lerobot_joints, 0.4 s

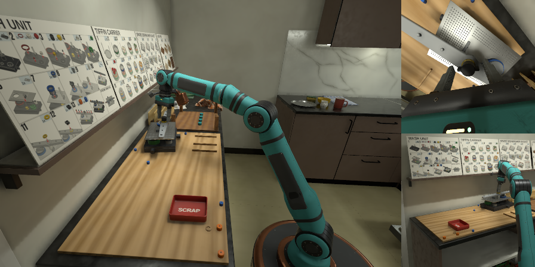R joints 33 28 56 9 95 95, 800 -449 172, 9 12 -99, 79 -61 0, 64. Camera 575 646 579, 1 -91 -42, -100 -2 2
{"j1.pos": 33.5, "j2.pos": 27.8, "j3.pos": 56.0, "j4.pos": 8.5, "j5.pos": 95.4, "j6.pos": 95.0, "grip.pos": 58}

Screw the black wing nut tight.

{"j1.pos": 33.0, "j2.pos": 30.8, "j3.pos": 51.1, "j4.pos": 6.7, "j5.pos": 103.2, "j6.pos": 53.0, "grip.pos": 58}
